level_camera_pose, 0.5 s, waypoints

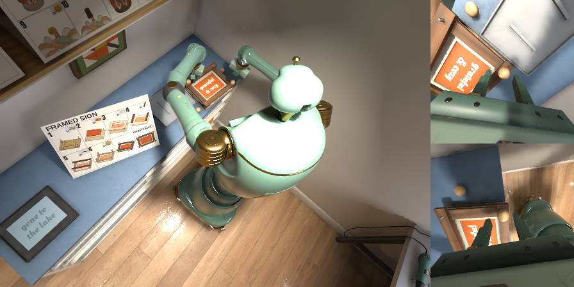R 396 1121 871, 0 100 0, 82 0 -57, 46. L 139 1121 823, 1 100 0, -97 0 26, 46. Base. Camera 1986, 23 90 37, 97 -24 0
R599780468500600500582500443046 L535780456501600500403500526046 B500500500

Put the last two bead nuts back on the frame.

R599774468500600500582500443046 L535774456501600500403501526046
